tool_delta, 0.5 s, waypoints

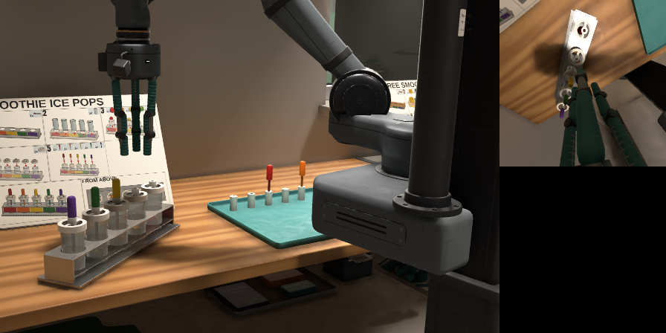R -217 241 1177, 0 100 0, 78 0 62, 34. Base. Camera 445, 0 23 97, 100 -2 0

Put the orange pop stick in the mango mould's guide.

R519699525500500500500 B500500500
